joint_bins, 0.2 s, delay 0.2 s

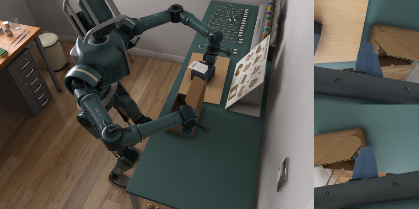R joints 85 42 -81 82 -79 82 -141, 537 -172 182, -1 34 -94, 0 -94 -34, 0. L joints 95 48 -97 82 -70 77 -148, 534 228 180, 0 -34 -94, 1 -94 34, 0. Torso joints 398. Base. Camera 697 -909 1220, -26 61 -75, 94 34 -5

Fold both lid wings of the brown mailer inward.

128 129 128 129 128 128 128 1 128 128 128 129 128 128 129 1 128 128 128 128
